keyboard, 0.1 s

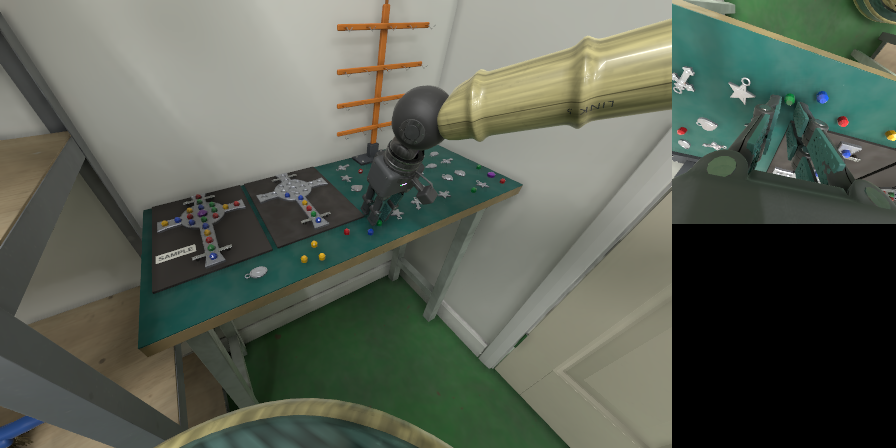R 88 338 451, -16 94 30, -87 0 -48, 20. Camera 368, 0 64 77, 100 0 0

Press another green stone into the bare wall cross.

> x18
